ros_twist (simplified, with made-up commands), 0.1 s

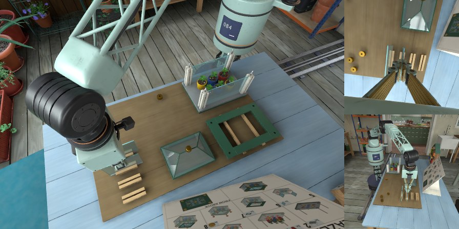R 1094 162 104, 0 0 -100, 42 91 0, 1. Base. Camera 1099 393 680, -37 -34 -86, -66 75 -1

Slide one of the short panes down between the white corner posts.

twist: {linear: {x: 0.000, y: 0.000, z: 0.117}, angular: {x: 0.00, y: 0.00, z: 0.00}}
gripper: {position: 0.000}
cmd_vel: {linear: {x: 0.000, y: 0.000}, angular: {z: 0.00}}
